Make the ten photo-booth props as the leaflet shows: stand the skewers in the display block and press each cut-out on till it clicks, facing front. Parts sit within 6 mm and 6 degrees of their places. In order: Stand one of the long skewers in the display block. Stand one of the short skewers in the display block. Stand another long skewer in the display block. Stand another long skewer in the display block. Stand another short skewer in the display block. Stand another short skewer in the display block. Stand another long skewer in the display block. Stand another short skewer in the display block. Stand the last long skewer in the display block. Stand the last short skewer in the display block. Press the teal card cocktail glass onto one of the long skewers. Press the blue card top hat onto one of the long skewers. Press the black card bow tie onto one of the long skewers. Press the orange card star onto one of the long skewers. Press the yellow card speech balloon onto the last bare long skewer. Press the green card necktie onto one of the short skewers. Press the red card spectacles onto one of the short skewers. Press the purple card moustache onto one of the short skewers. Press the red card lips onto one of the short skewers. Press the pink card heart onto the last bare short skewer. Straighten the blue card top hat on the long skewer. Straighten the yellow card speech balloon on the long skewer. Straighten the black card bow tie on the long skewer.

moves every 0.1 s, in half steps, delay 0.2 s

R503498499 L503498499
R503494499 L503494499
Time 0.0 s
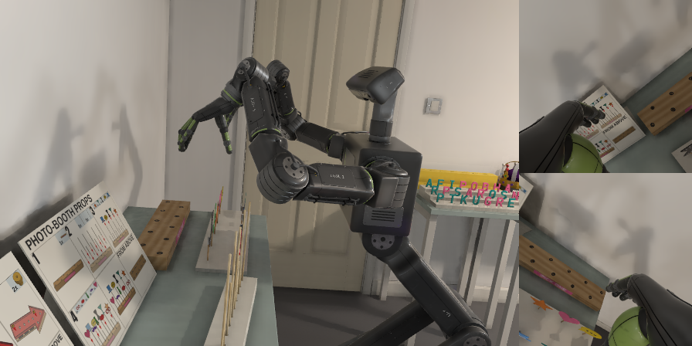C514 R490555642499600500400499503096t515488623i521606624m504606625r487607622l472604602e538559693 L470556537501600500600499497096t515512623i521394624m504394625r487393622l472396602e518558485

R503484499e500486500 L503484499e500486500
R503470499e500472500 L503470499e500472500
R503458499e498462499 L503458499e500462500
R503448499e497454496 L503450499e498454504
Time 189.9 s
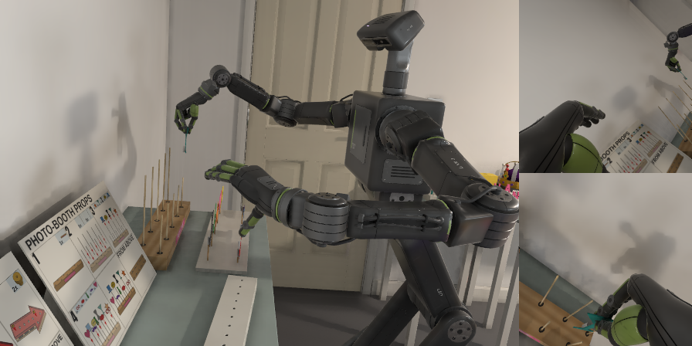C514 R438560644497600500400497497000t514538625i524547625m507553625r490543556l478541551e530544674 L492563454443562554545579458096t515512623i521394624m504394625r487393622l472396602e601554433

R450468505
R469478504
R486490504
hold
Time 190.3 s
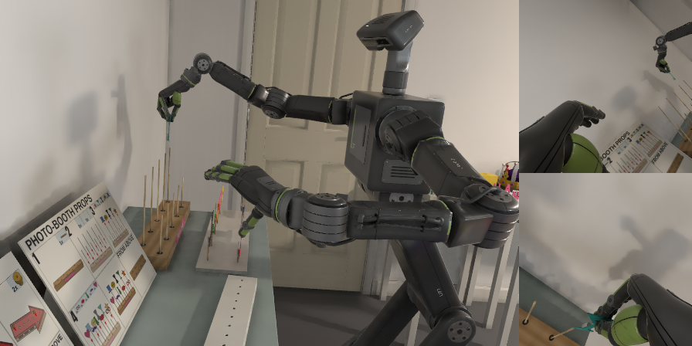C514 R424552644498600501400498497000t514538625i524547625m507553625r490543556l478541551e519535660 L492563453443562554545579458096t515512623i521394624m504394625r487393622l472396602e601554433

Rt505515494i499497499
hold
hold
hold
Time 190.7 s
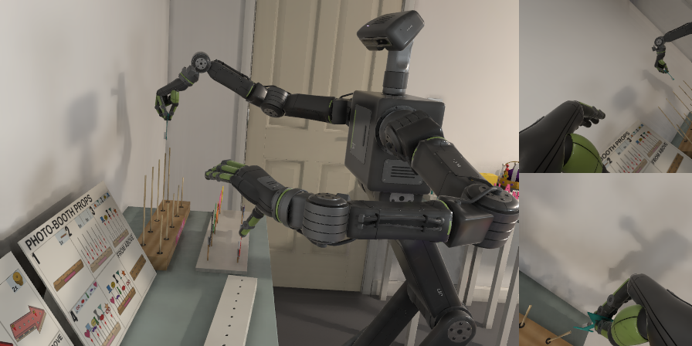C514 R423551644497600501400497497000t515539625i524548625m507553625r490543556l478541551e517533658 L492563454443562554545579458096t515512623i521394624m504394625r487393622l472396602e601554433

R504500502500506500500
R504504502498512499500
R502508501498514499500
R503508499498516499500
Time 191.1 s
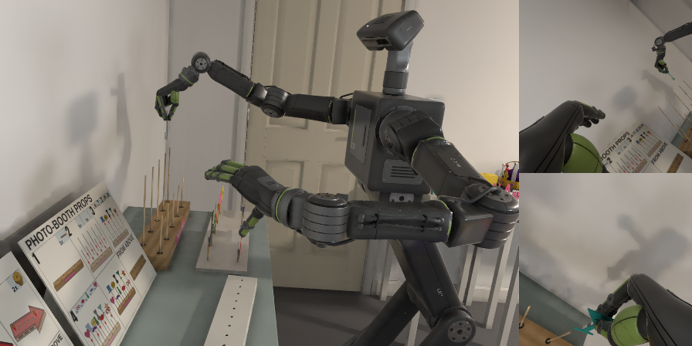C514 R423551644497600501400497500000t516539624i525549625m507553625r490543556l478541551e518534658 L492563454443562554545579458096t515512623i521394624m504394625r487393622l472396602e601554433

R504508497498520499500
R504510500499520497500
R504514500499518497500e497498496
R504518500498516499500
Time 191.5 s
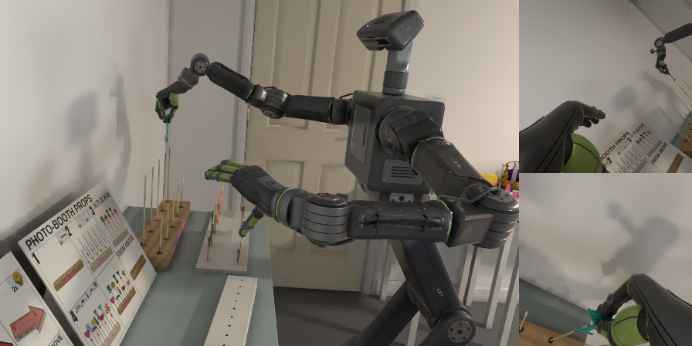C514 R423554643498600500401498514000t516539624i525549625m507553625r490543556l478541551e517535658 L492563454443562554545579458096t515512623i521394624m504394625r487393622l472396602e601554433

R504526500500512500500
R504534502500506500500
R503530504
R504524502
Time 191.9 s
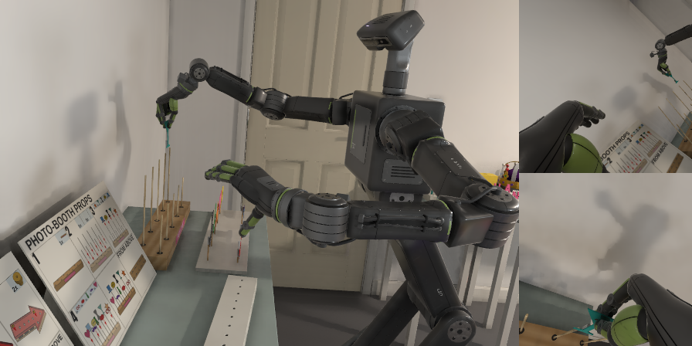C514 R423558643499600500403499523000t516539624i525549625m507553625r490543556l478541551e517536658 L492563454443562554545579458096t515512623i521394624m504394625r487393622l472396602e601554433

R502522501
R502520501
R504514502
Rt504515495i497494498m499497500
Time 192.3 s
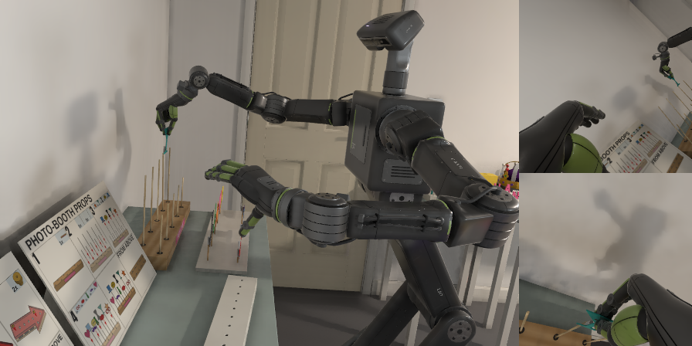C514 R423564643499600500403499524000t516539624i525549625m507552624r490543556l478541551e518540659 L492563454443562554545579458096t515512623i521394624m504394625r487393622l472396602e601554433

hold
hold
hold
R500492504
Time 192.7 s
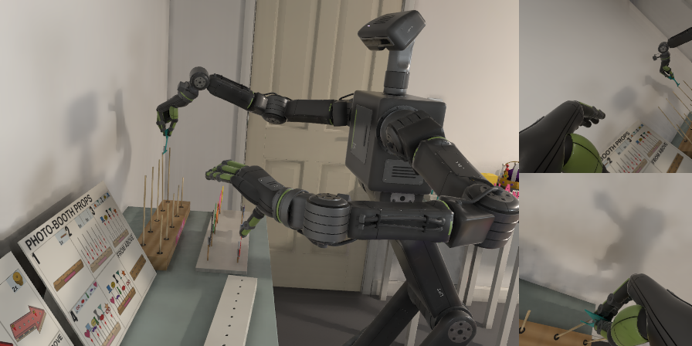C514 R424565643498600500403498524000t516538624i524549625m506552625r490543556l478541551e518540659 L492563453443562554545579458096t515512623i521394624m504394625r487393622l472396602e601554433

R500474504
R497454505
R497440505
R497446505m500495497
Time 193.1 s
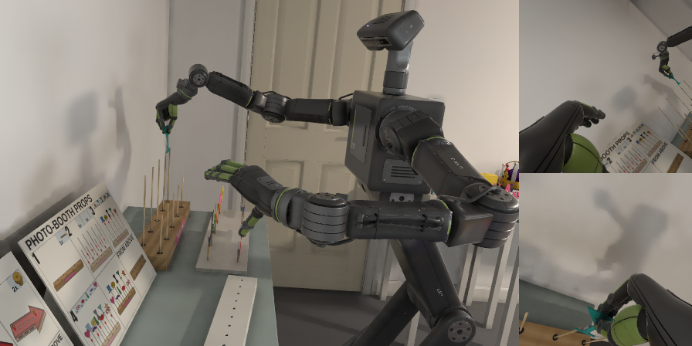C514 R423561643499600500403499524000t516539624i524550626m506553626r490543556l478541551e518539658 L492563454443562554545578458096t515512623i521394624m504394625r487393622l472396602e601554433

R500462504
R500482504
R500494504
hold
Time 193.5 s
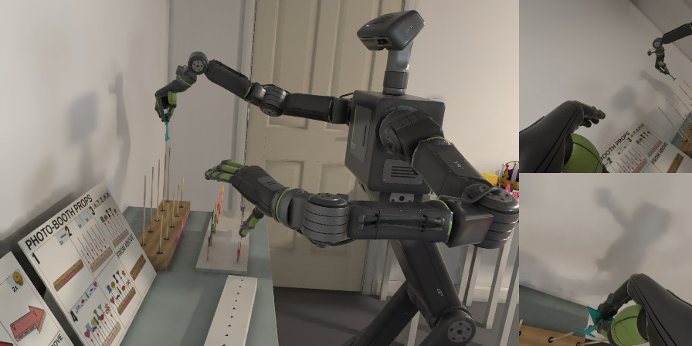C514 R422552644499600500403499524000t516540624i524550626m506553626r490543556l478541551e516533655 L492563453443562554545579458096t515512623i521394624m504394625r487393622l472396602e601554433

hold
Rt503514495
hold
R505498503
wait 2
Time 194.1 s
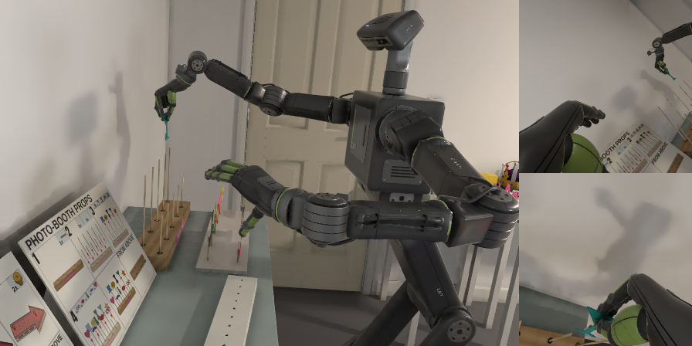C514 R422552644499600500403499524000t516540624i524550626m507553625r490543556l478541551e516532655 L492563454443562554545579458096t515512623i521394624m504394625r487393622l472396602e601554433

hold
R504504500497496501500
R507508499495492504500
R509512500494488506500
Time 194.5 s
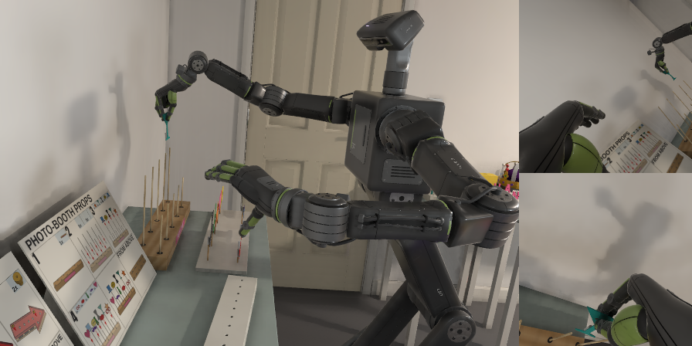C514 R422552644499600500403499524000t516540624i524550626m507553626r490543556l478541551e516532655 L492563454443562554545579458096t515512623i521394624m504394625r487393622l472396602e601554433

R511514501494486508500
R510518499492486507500
R510522499493488505500
R507524499495492504500
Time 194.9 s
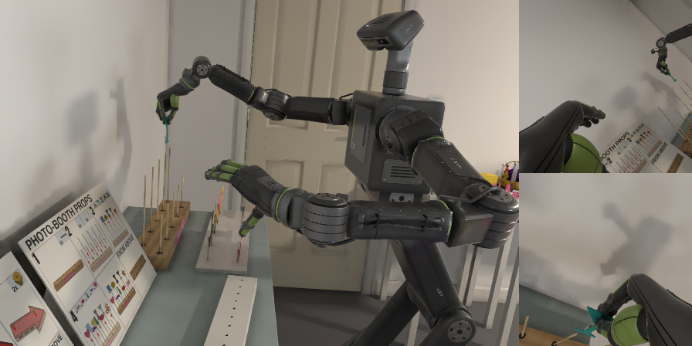C514 R423555644494600495401495515000t516540624i524550626m507553625r490543556l478541551e519537660 L492563454443562554545579458096t515512623i521394624m504394625r487393622l472396602e601554433

R504522500
R504514500500498500500
hold
Rt502514495
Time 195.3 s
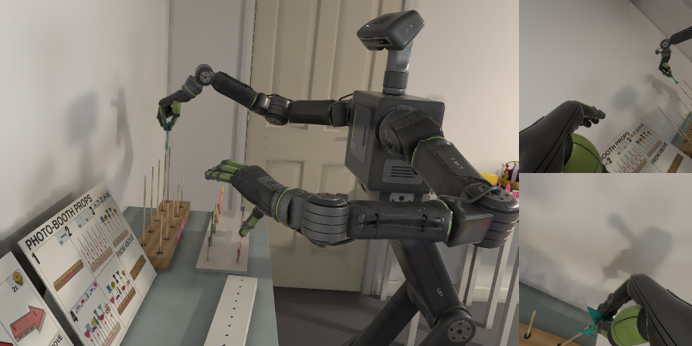C514 R424560643492599492401493510000t516540624i524550626m507553625r490543556l478541551e521541663 L492563454443562554545579458096t515512623i521394624m504394625r487393622l472396602e601554433

hold
R501498503
R498504504
R498510504
